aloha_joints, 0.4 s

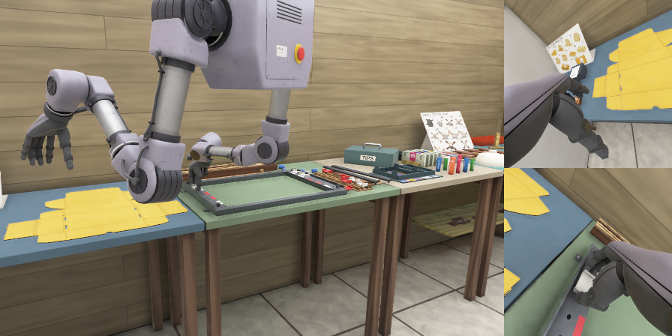R joints 2 0 86 -19 -54 34, 498 -315 40, 3 1 -100, 89 -45 2, 39, tips 16 18 124, 23 73 125, 5 73 125, -12 43 56, -28 40 51. L joints 1 11 133 9 -96 8, 430 300 255, 0 0 -100, -100 0 0, 96, tips 15 12 123, 26 -105 124, 5 -106 125, -16 -106 122, -40 -102 103. Torso joints 732. Base. Camera -521 830 462, 53 -82 -22, -84 -54 0
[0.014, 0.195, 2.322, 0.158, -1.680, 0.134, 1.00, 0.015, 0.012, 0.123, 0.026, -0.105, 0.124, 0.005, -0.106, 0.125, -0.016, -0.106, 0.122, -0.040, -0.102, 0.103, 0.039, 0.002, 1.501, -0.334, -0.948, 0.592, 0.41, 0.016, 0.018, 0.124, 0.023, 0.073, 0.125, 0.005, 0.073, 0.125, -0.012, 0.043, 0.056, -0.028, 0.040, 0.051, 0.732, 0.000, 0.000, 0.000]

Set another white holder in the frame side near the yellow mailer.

[0.015, 0.197, 2.324, 0.159, -1.682, 0.135, 1.00, 0.015, 0.012, 0.123, 0.026, -0.105, 0.124, 0.005, -0.106, 0.125, -0.016, -0.106, 0.122, -0.040, -0.102, 0.103, 0.040, 0.001, 1.502, -0.333, -0.953, 0.590, 0.42, 0.016, 0.017, 0.124, 0.023, 0.074, 0.125, 0.005, 0.074, 0.125, -0.012, 0.043, 0.056, -0.028, 0.040, 0.051, 0.731, 0.000, 0.000, 0.000]
